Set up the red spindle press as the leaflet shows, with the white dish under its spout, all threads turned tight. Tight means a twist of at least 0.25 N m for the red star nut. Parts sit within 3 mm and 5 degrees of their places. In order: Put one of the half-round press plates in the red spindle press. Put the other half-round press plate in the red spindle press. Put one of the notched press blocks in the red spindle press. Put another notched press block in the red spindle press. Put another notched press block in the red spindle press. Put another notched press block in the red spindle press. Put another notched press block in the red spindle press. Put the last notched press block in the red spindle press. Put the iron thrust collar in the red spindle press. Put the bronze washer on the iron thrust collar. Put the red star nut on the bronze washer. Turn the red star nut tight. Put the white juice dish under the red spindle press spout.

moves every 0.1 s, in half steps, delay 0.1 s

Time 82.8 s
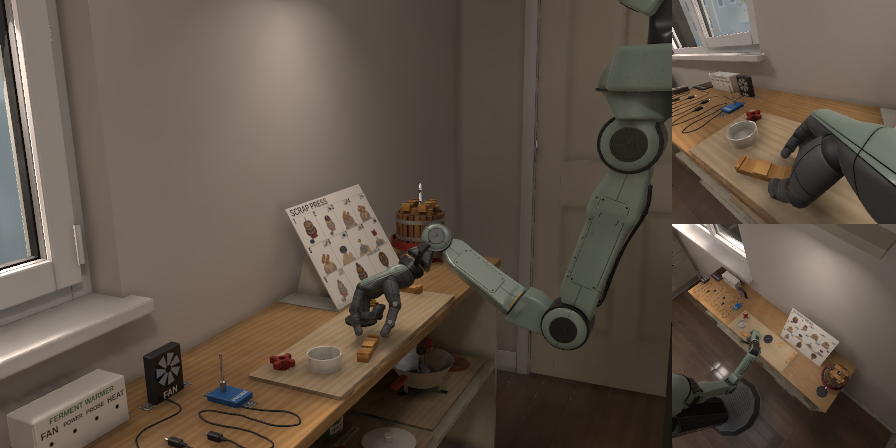C513 R515640597483579441404500527023t520527648i520585650m508552590r487548579e622636589

R495518487t500505500i500494500
R498514491
R499508496i500494500
Rt500503500i501494500
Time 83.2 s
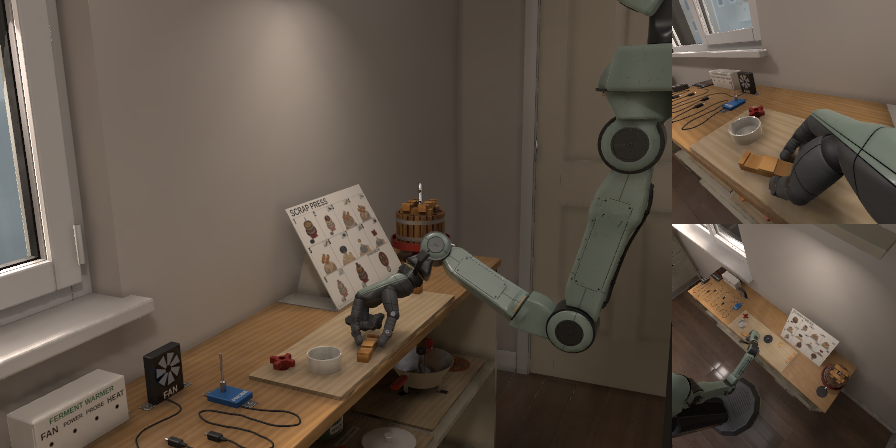C513 R514644594483579441404500527016t520531648i520580650m508552590r487548579e624637587

Rt500503500i501494500
Rt500503500i501494500
Rt500501500i500496499
Rt500508498i501491497m500500498r500501498
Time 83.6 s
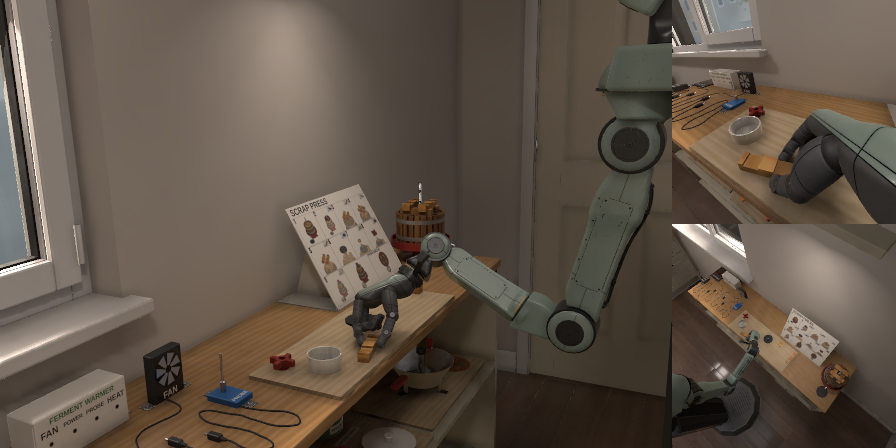C513 R514644594483579441404500527012t520533649i521575651m508552590r487548579e624637587

Rt501515496i502485495m500499496r500500496
Rt502518495i503484494
Rt502519495i503483494m500500496r500500497
Rm500500496r500500497
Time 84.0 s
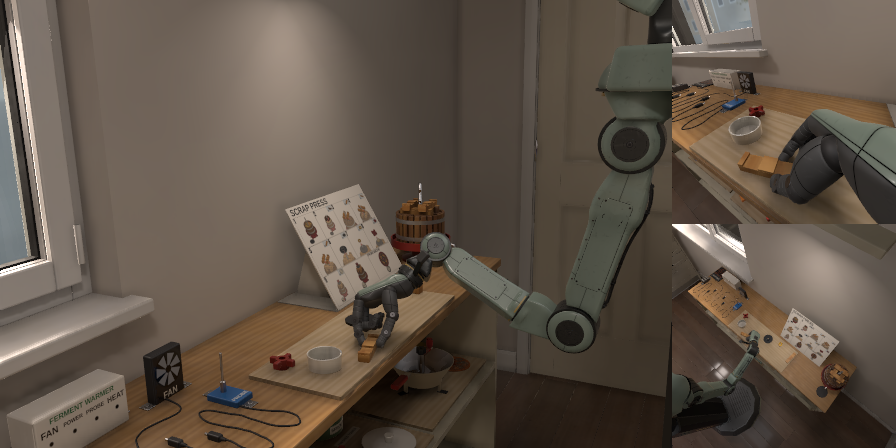C513 R514644594483579441404500527009t520534648i521573650m508551586r487548576e624637587

R502496502m500500496r500500497
R504484511m500500496r500501497
R506470526t502518495m500500496r500501497
R515462553500502500500
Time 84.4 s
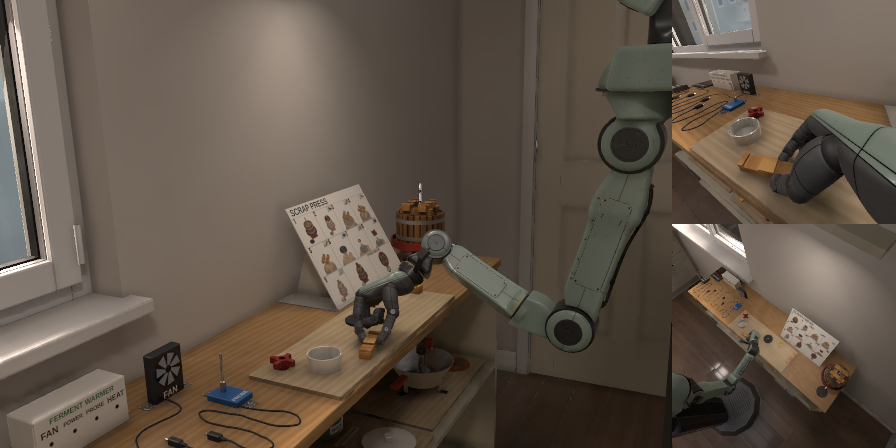C513 R515641597483579441404500528010t520534648i521573650m508552580r487549571e622636588

R522458575500508500500m500501497r500501497
R526458586500516500500
R529462591498524500500
R530466593500530500500m500501498r500502499
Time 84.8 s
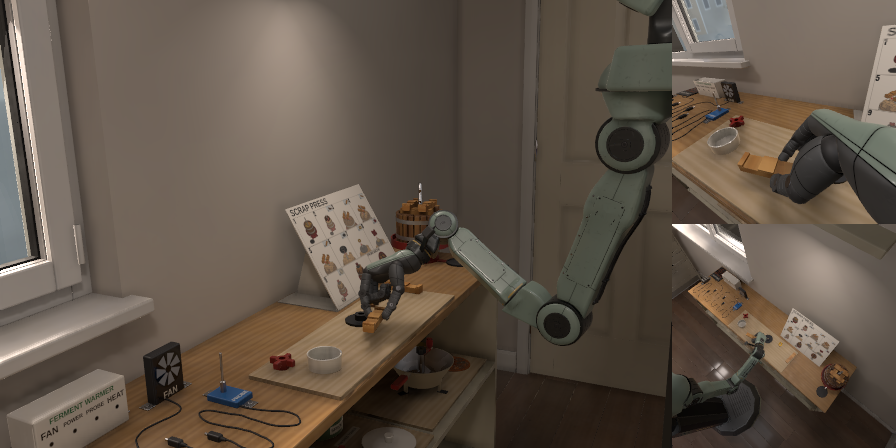C513 R520633613477579443407499536010t520534648i521573650m508553577r487550569e621635593

R530468595500532500500
R530468595500534500500
R530470593500536500500
R530472593500534500500
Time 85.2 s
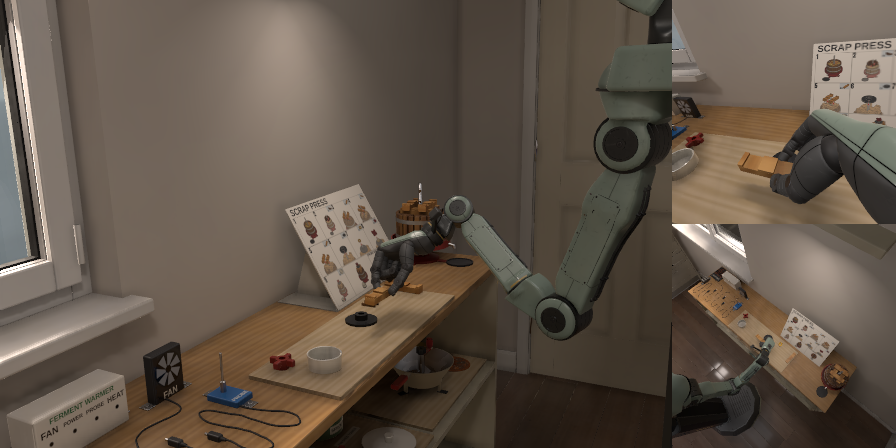C513 R526626634463578450419499558010t520534648i521573650m508554576r487552568e622634598

R530472593500534500500
R530472595500536498500
R530474595500536498500
R528474593500534500500
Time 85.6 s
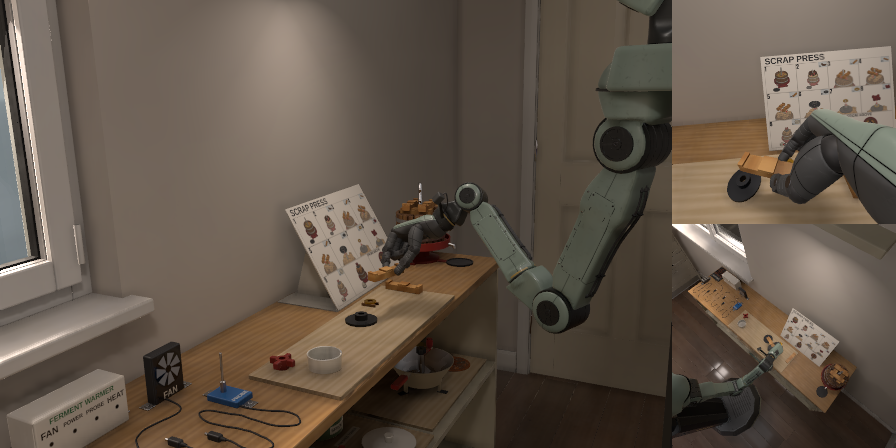C513 R533619658450578462440500580010t520534648i521573650m508554576r487552568e622632606

R528474593502534500500
R530474595502536500500
R528476593500536500500
R528476593500536500500
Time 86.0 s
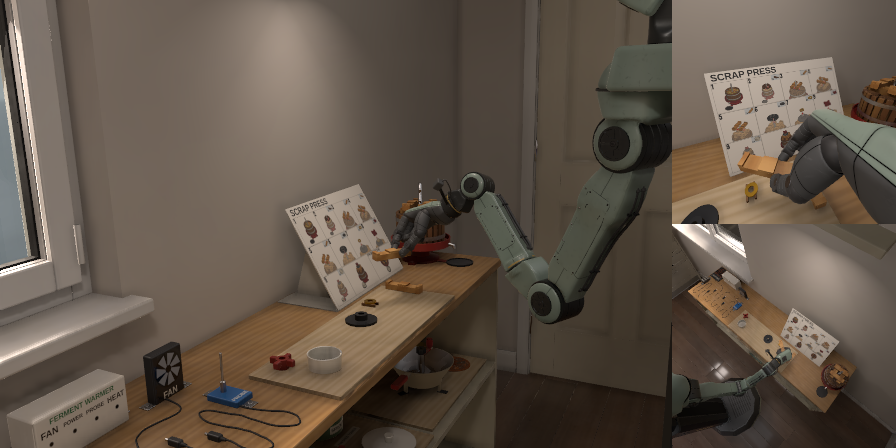C513 R539613680442578476463500593010t520534648i521573650m508554576r487552568e621630613

R528476594502536500500
R528476594502534500500
R528478594500536498500
R528478594500536498500
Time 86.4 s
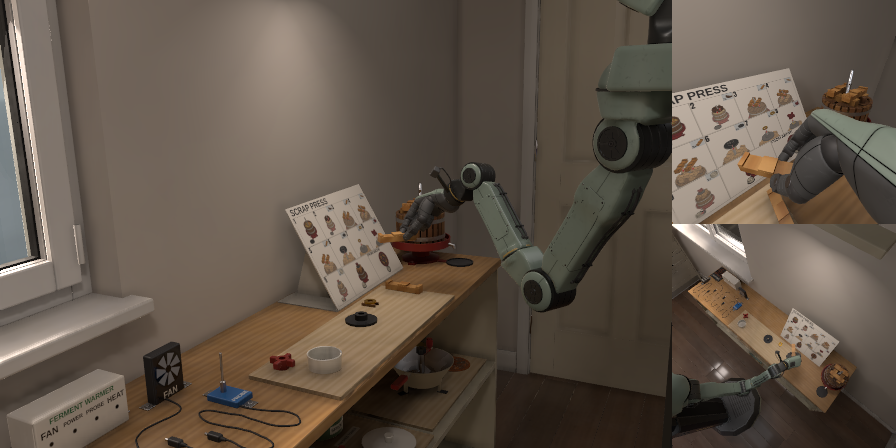C513 R545608699438578490485500599010t520534648i521573650m508554576r487552568e620626619

R526476592502536500500
R526476594502536500500
R526478594502536500500
R526478594502536500500
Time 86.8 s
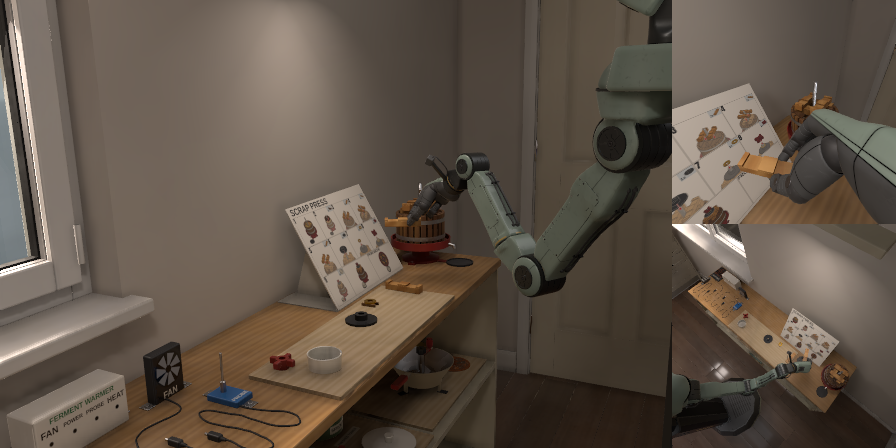C513 R551603721437578507512500599010t520534648i521573650m508554576r487552568e617620629

R526478594502536498500
R526478594502534498500
R526480594500532500500
R525480596502528500500t503518495i502484495
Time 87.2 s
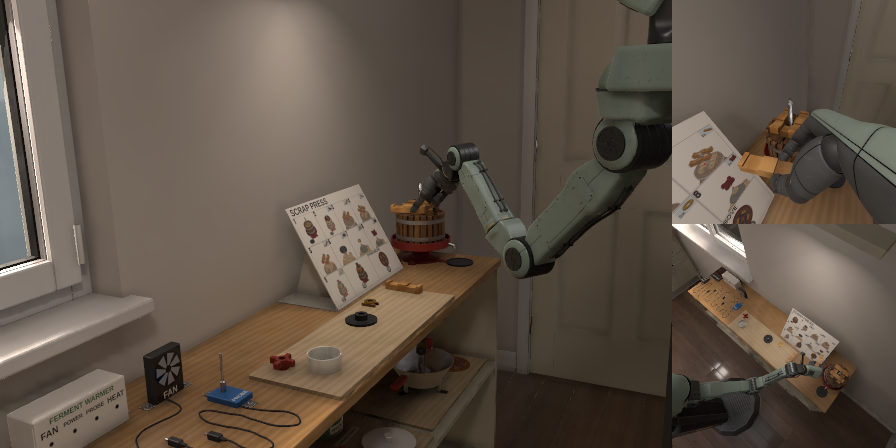C513 R558599742441578523537500593010t520534648i521573650m508554576r487552568e613612638

R526480594502520500500
R525482588
R523486579502504498500
R516492557
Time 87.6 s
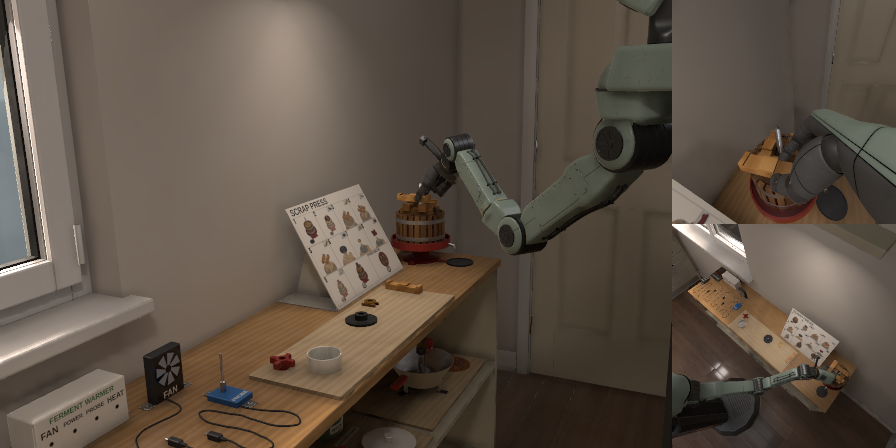C513 R564594763444577530547501588010t520534648i521574650m508554576r487552568e613600650

R509496533
R503500513
hold
hold
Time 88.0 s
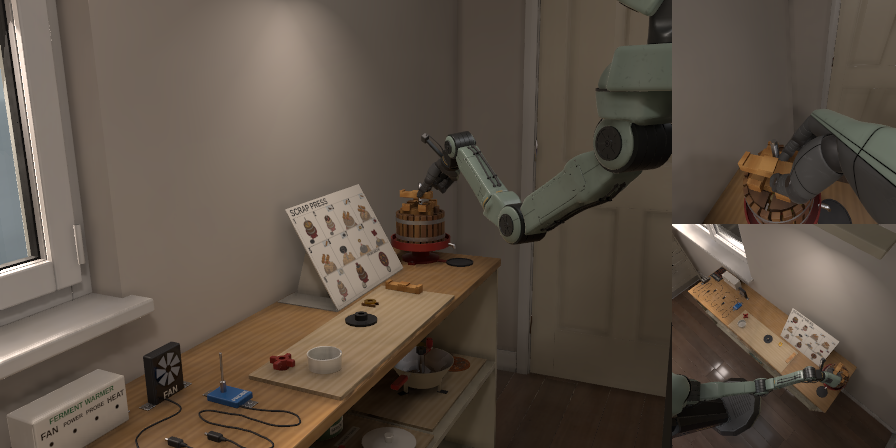C513 R566594770445578530548500588010t520534648i521574650m508554576r487552568e614595654

hold
hold
R500500500
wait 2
R500506502498502500500
R501512504494502501500
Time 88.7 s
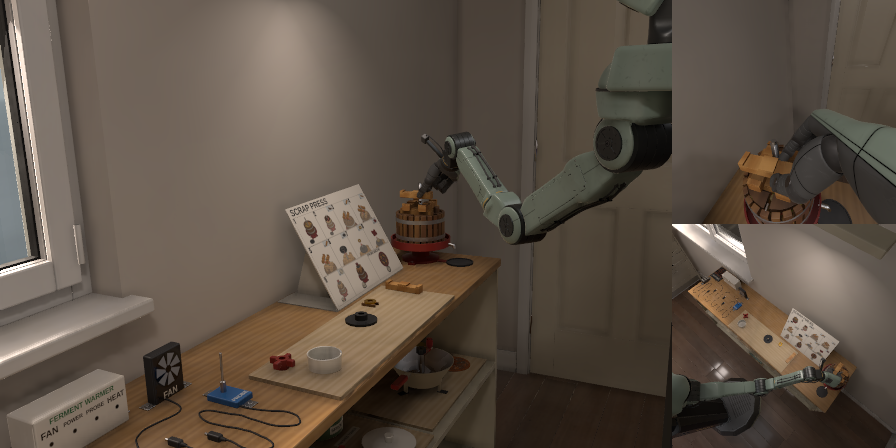C513 R566594770445578531548500588010t520534648i521574650m508554576r487552568e614595654

R499514504
R502514502
R500512498
R500510498t502513496i502487496
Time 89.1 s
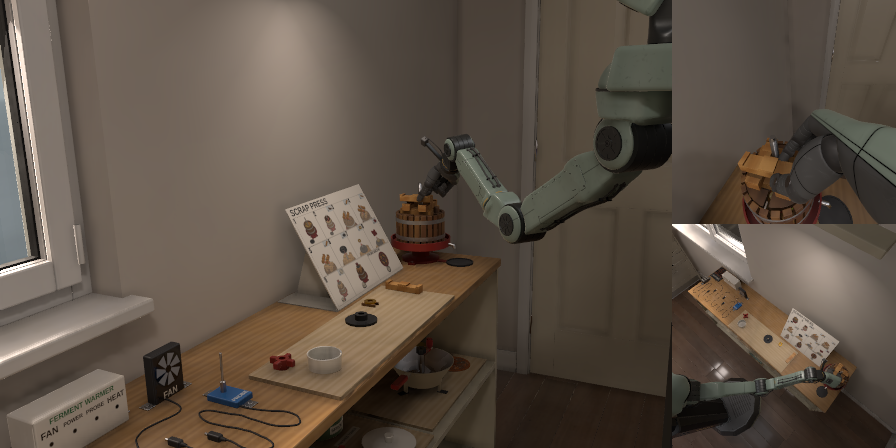C513 R566597770445578529549502587010t520534648i521574650m508554576r487552568e614595655

R500508500t501505499i501496499
R500506500t500499500i500501500
R500500500
Rt500499500i500501500
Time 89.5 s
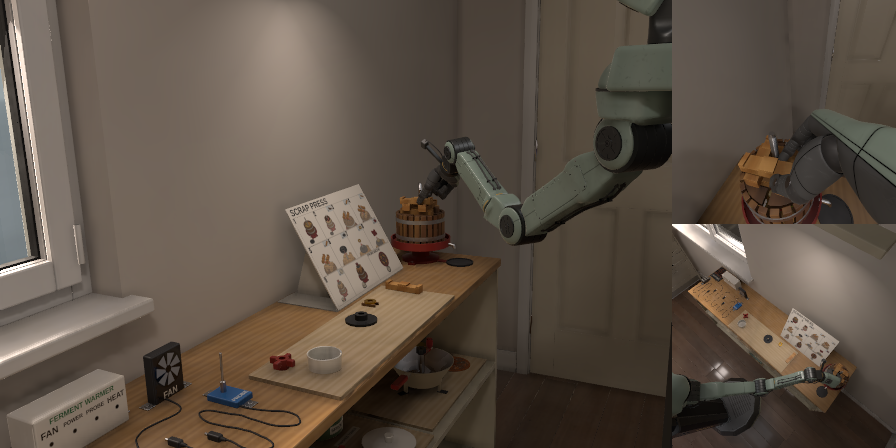C513 R566599770445578529549502587013t520532648i521575650m508554576r487552568e614596654

R500498500
Rt500497500i499502500
Rt500495500i499507499m500499503r500498503
Rm500499505r500497507
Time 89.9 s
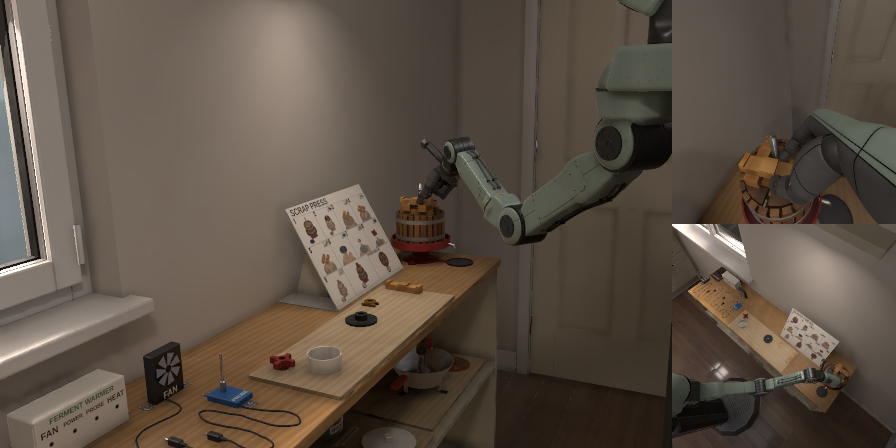C513 R566599770445578529549502587017t520530648i520578650m508553576r487552568e614596654

Rt500499500m500497507r500497508
Rt500501500m500499509r500499507
R500496498t500502500m499500508r500499505
R506484491m500500503r500500503
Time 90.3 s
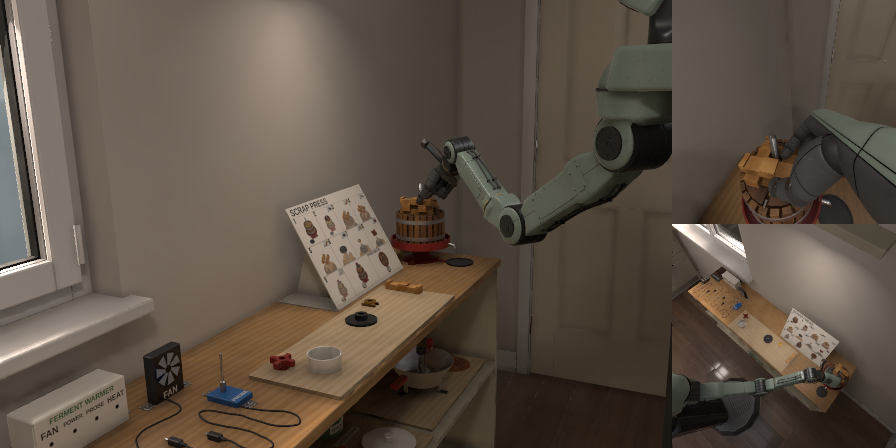C513 R566599770445578529549502587019t520529648i520583649m508551585r487549577e614596654

R513472480t499498500i499502500m500501502
R519466459m500501502r500500501
R518468437
R510490418t500499500
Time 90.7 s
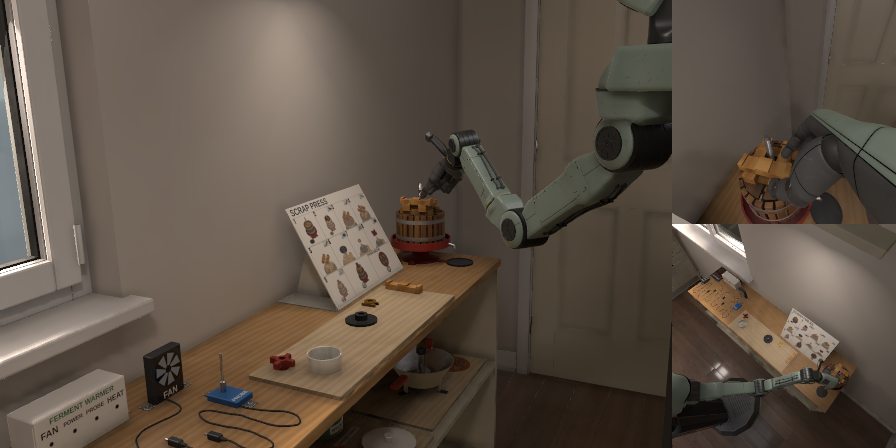C513 R569592763445578530549502587022t519527648i520585649m508552589r487548579e615598653

R503512406500500500500
R495532405
R490542408500500500500
R488548409500500500500
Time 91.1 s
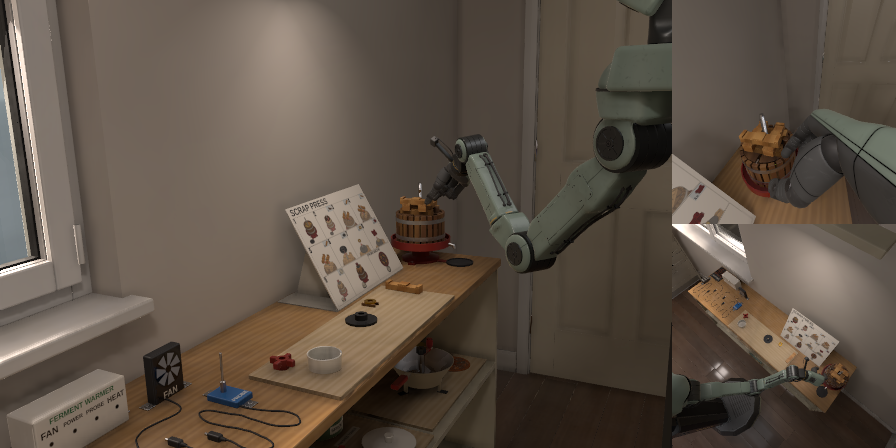C513 R570596743445578531550501587023t519527648i520586649m508552589r487548580e615610642

R485552411500500500500
R483554412500500502500
R483556414500500502500
R483558414500502500500
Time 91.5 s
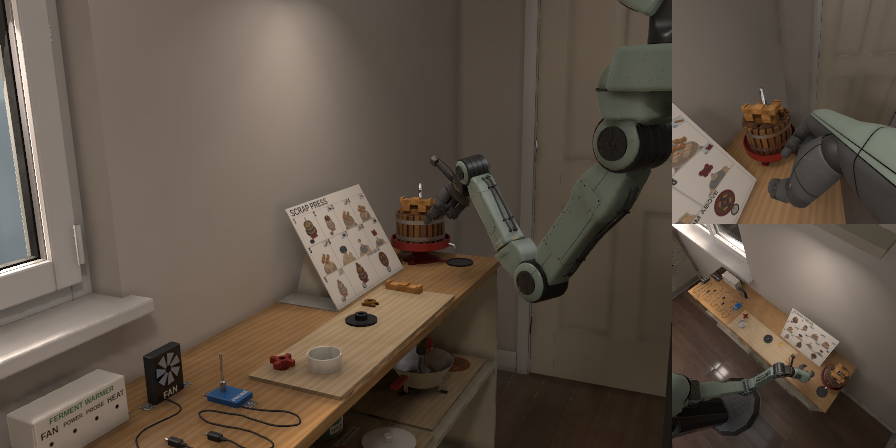C513 R566606724444577532550501586023t519527648i520586649m508552589r487548580e617623625

R482556416500502500500
R482556416500502500500
R482558416500502500500
R480556417500502500500
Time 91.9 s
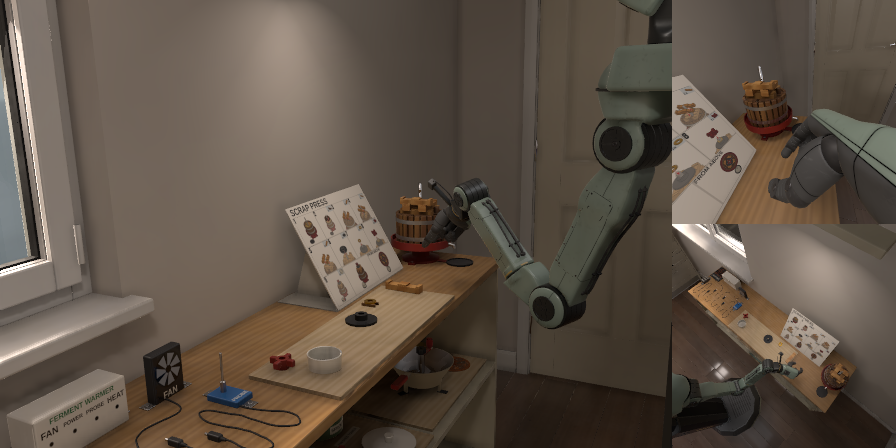C513 R563619705445576534552500585023t519527648i520586649m508552589r487548580e621632607

R479554419502502502500
R482550424500502502500
R484546433
R486532454500500500500
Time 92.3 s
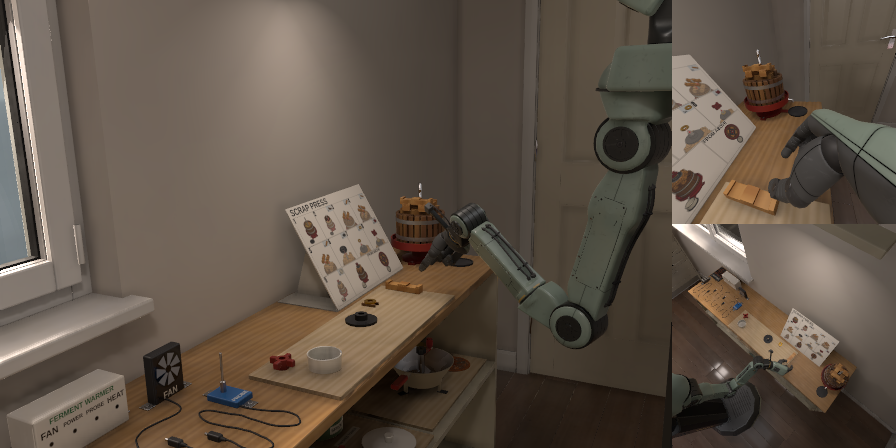C513 R559630688445576536554500584023t519527648i520586649m508552589r487548580e628637592

R490518473
R495510487
hold
hold
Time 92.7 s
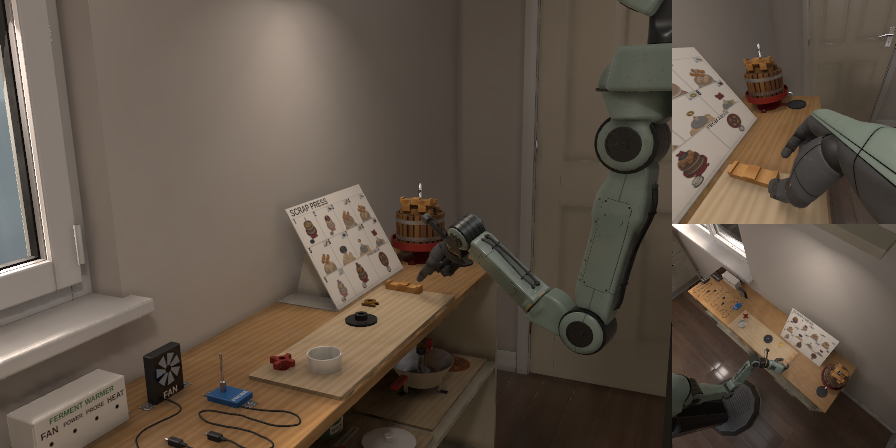C513 R557634682445575536554499584023t519527648i520586649m508552589r487548580e632638587

hold
hold
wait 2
R490506508
R478516516
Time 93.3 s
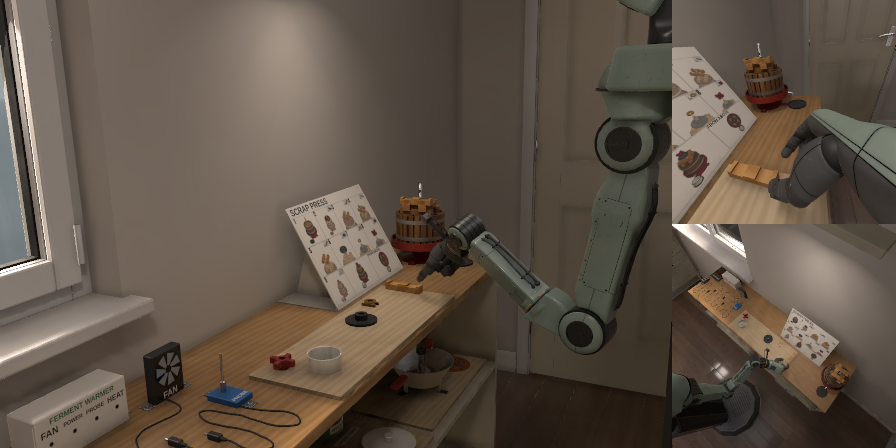C513 R557634682445576536554500584023t519527648i520586649m508552589r487548580e631638587

R469526520
R467532519
R474530517
R483522513t500501500
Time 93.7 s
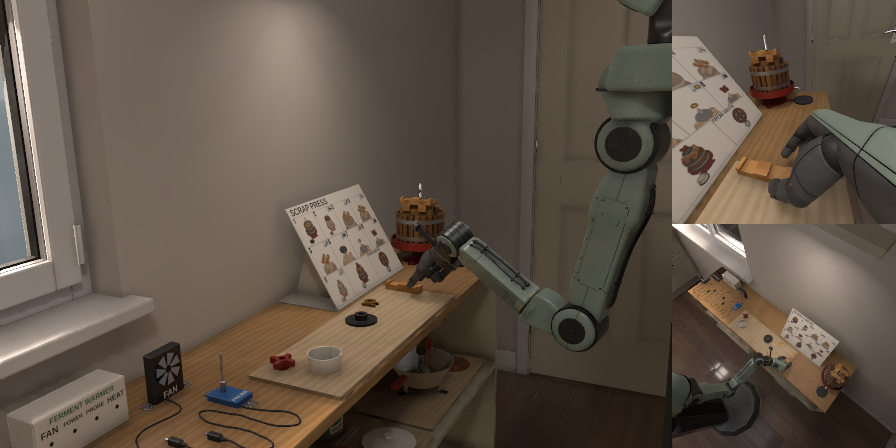C513 R550640687445576535554500584023t519527648i520586649m508552589r487548580e628637589

R488518508t500504500i500497500
R493514505
Rt500504500i500497500
Rt500503500i500497500
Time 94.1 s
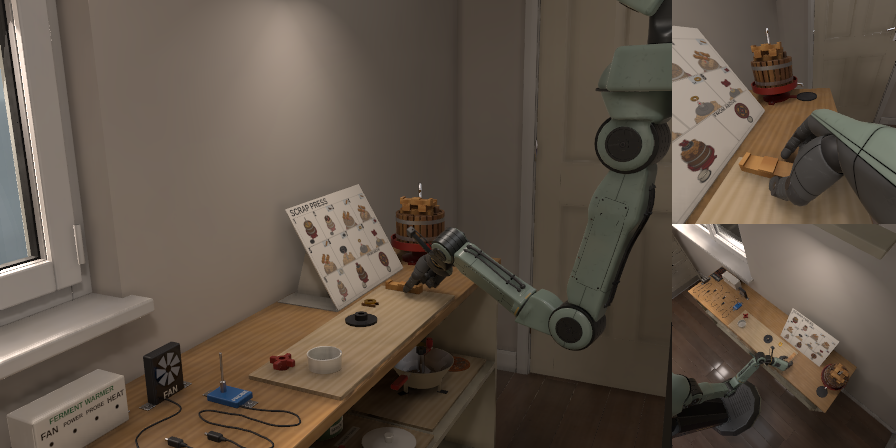C513 R547644688445576536554500584018t520531648i520583650m508552589r487548580e627637590

Rt500503500i500497500
Rt500503500i500497500
Rt500503500i501497500
Rt500503500i501496500
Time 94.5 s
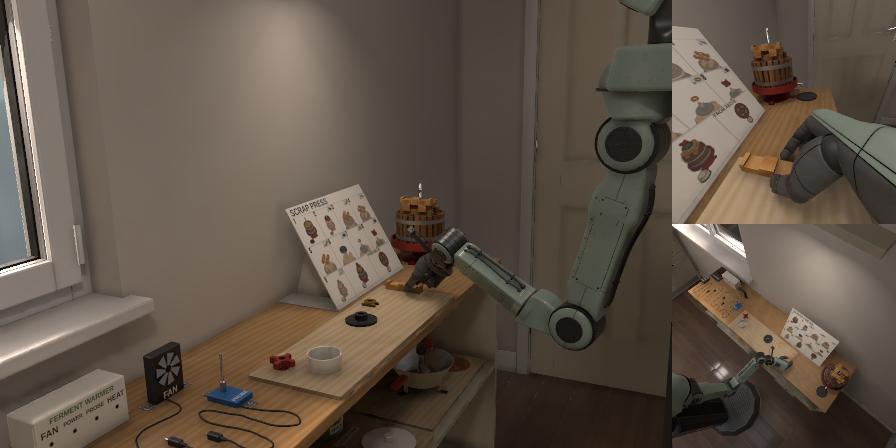C513 R548644688445576536554500584013t520534648i520580650m508552589r487548580e627637590

Rt500503500
Rt500503500i499500500
Rt500504499i500496499m500500499r500500499
Rt500511497i501489497m500500496r500500497
R500498500t501516495i502483495r500500496
R500482500m500500496r500500496
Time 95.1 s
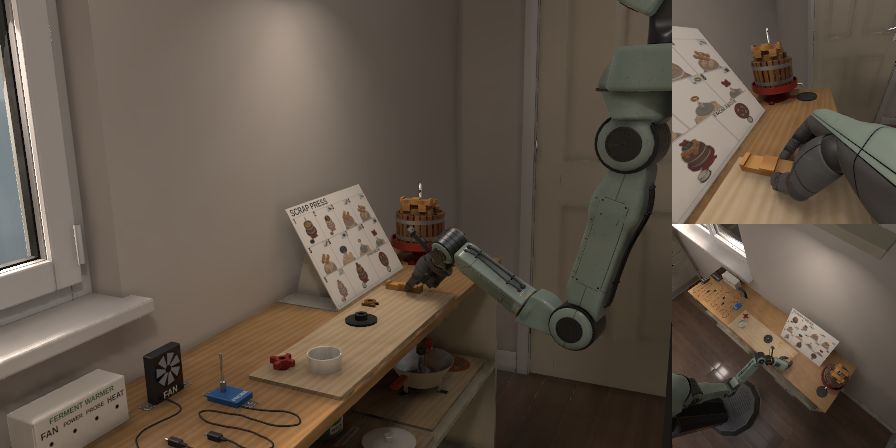C513 R548644688445576536554500584009t520537648i521578650m508552588r487548578e627637590

R500458502t502516495i503484495m500500496r500500497
R504432511m500500496r500500497
R508416518m500500496r500500497
R512410529m500500496r500501497
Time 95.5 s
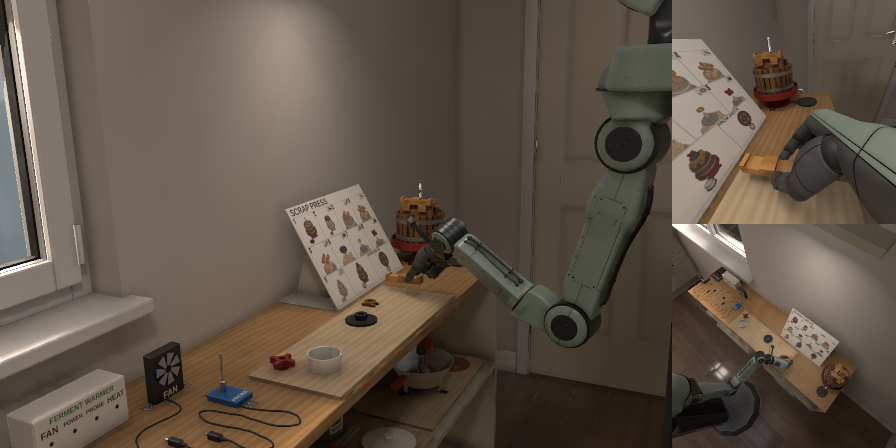C513 R548635689445575536554499584008t519538648i521577649m508553582r487548574e624636593

R515408540m500500496r500501497
R519412551500500502500
R521420560m500501498r500501497
R526426567
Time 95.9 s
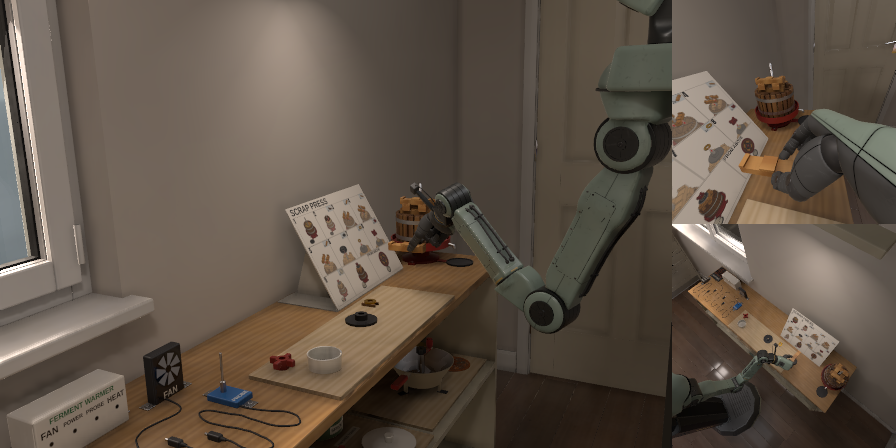C513 R552613699444575535554500584008t519538648i521577649m508553577r487549570e614629608

R528432574
R529438578500498500500m500501499r500502499
R529444580
R530448585502500500500
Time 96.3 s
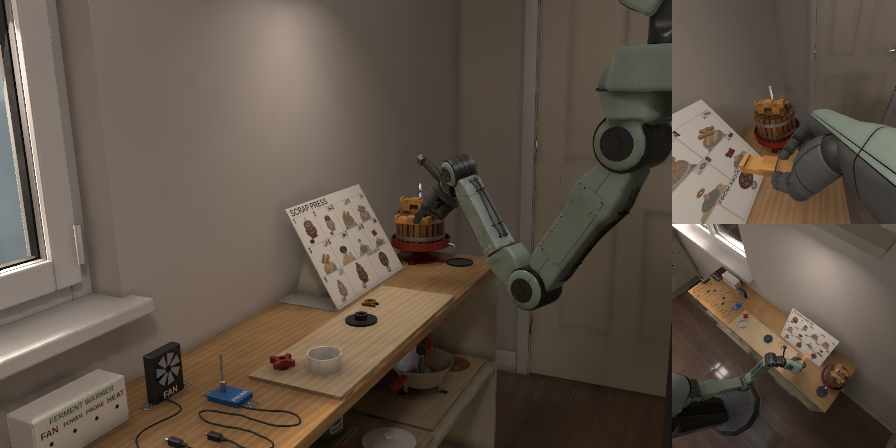C513 R557600714444575534553501585008t519538648i521577649m508554576r487551568e611623620

R530452587
R532456587502500500500
R531460589
R528464593
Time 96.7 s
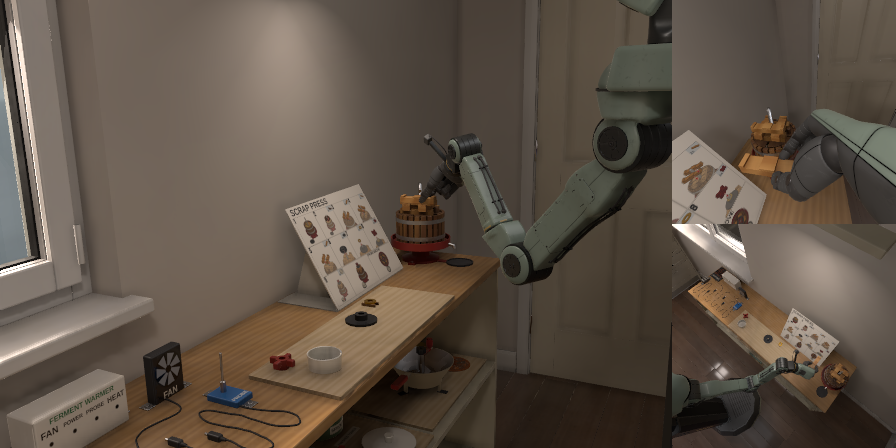C513 R565588736444575534552500585009t519538648i521577650m508554576r487552567e612610639

R528468593502500502500
R528470594
R525476596502500500500
R525482598
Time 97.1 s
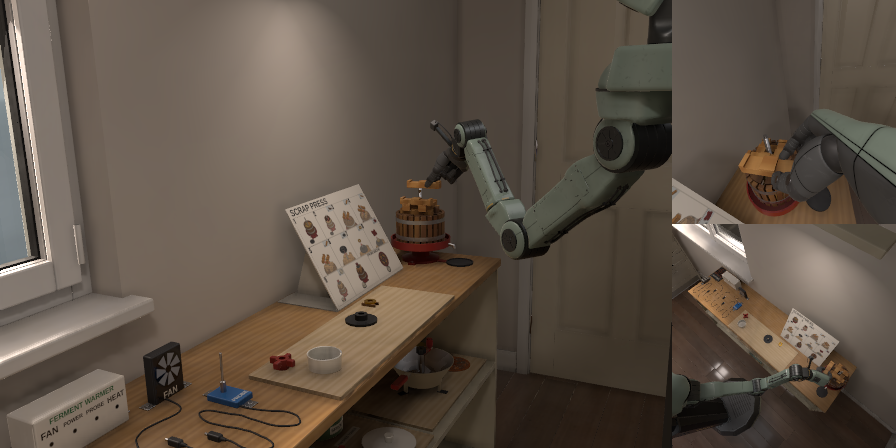C513 R570582754443575534552501586009t519538648i521577649m508554576r487552567e614601650

R522492595
R515508587
R505528577
R495550550
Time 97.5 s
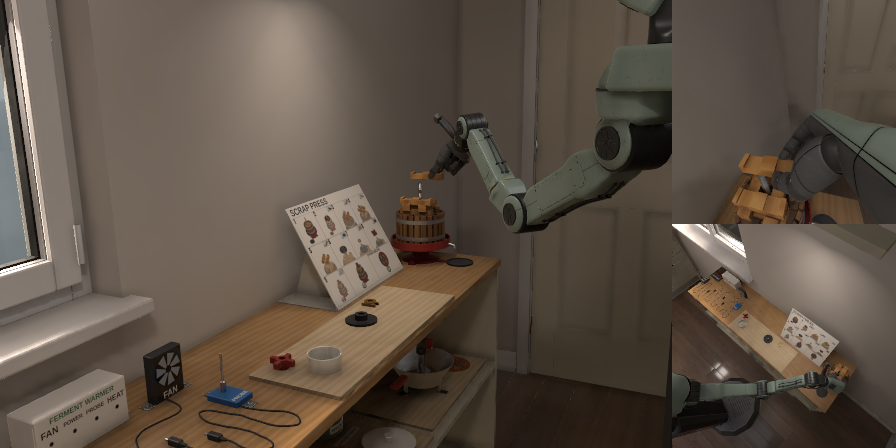C513 R575580775443575533551501586009t519538648i521577649m508554576r487552567e617588660

R486564524504500501500
R485556505
R489540495
R493520494t503515495
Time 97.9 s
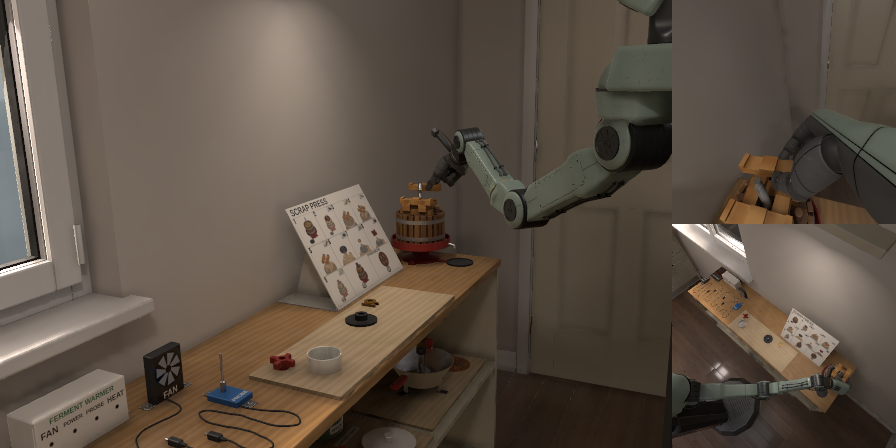C513 R573592782442574534551500586009t519538648i521577649m508554576r487552567e618589660

hold
hold
hold
R500500500
